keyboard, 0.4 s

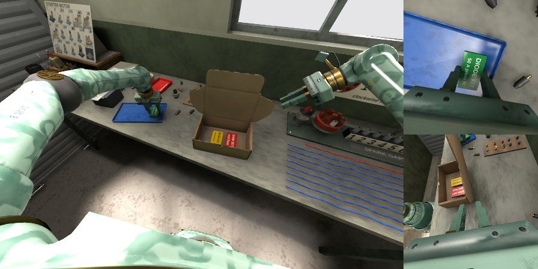R 307 316 402, -69 71 14, 25 5 97, 23. L -255 492 550, 1 99 12, 100 -1 2, 44. Base. Camera 511, 0 78 62, 100 0 0

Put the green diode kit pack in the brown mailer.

L> d6 r78 s7 x3
